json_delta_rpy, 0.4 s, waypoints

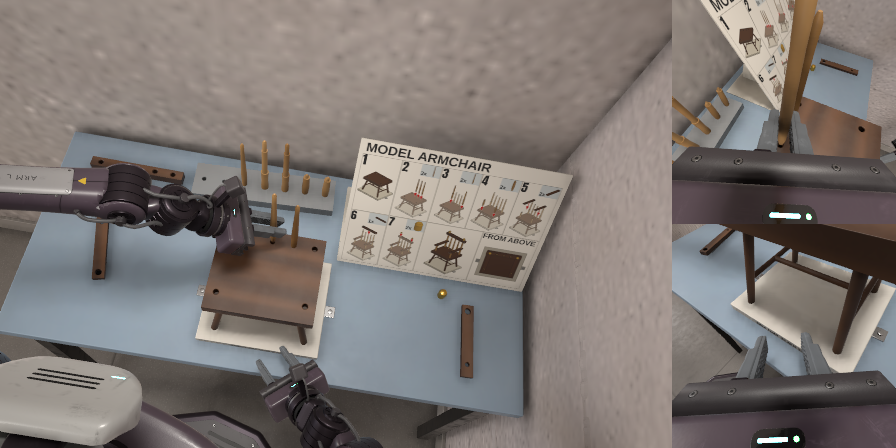R 331 -64 72, 47 67 -58, 82 -57 0, 40. L 517 20 234, 48 -67 -57, -81 -58 0, 12. Base. Camera 99 -167 1191, 44 9 -89, 39 -91 10

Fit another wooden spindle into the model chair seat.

{"right": {"position": {"x": 0.1, "y": 0.7, "z": 0.3}, "rotation": {"roll": 0.1, "pitch": -0.1, "yaw": 0.1}}, "left": {"position": {"x": -0.1, "y": -0.1, "z": -6.2}, "rotation": {"roll": 0.1, "pitch": -0.3, "yaw": 0.8}, "grip": 0.00}, "base": {"forward": 0.3, "left": -0.4, "turn_left": 0.0}}
